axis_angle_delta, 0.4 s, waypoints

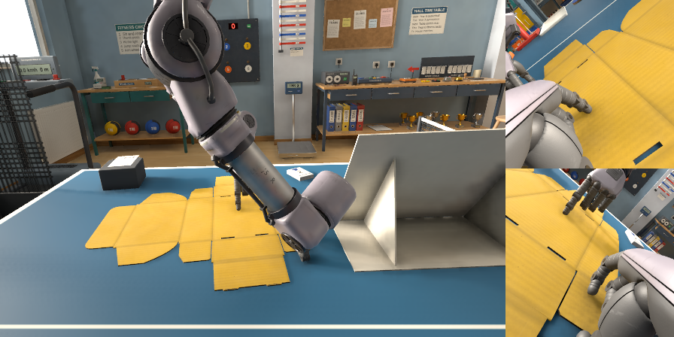R 171 -199 1, 2 13 -99, 14 98 13, 27, tips 16 17 107, 23 75 110, 5 43 74, -11 40 66, -27 37 59. L 98 63 12, 0 -1 -100, 18 98 -1, 74, tips 15 15 122, 26 -106 124, 5 -43 75, -11 -40 66, -27 -38 60. Base. Camera -50 -731 401, 21 91 -35, 97 -24 -4

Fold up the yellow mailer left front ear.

right position: 0.0 1.1 0.6; rotation: 0.99 -0.08 0.06 0.3; gripper: 2.6; thumb: -0.1 0.1 0.1; index: 0.0 0.0 0.0; middle: 0.0 0.0 -0.1; ring: 0.0 0.0 -0.1; little: 0.0 0.0 0.0
left position: -0.3 0.2 -1.0; rotation: 0.86 -0.31 0.41 1.0; gripper: 5.9; thumb: 0.5 -1.5 0.4; index: -0.2 1.6 0.4; middle: 0.0 0.0 0.0; ring: 0.0 0.0 0.0; little: 0.0 0.0 0.0
base: 0.0 0.0 0.0
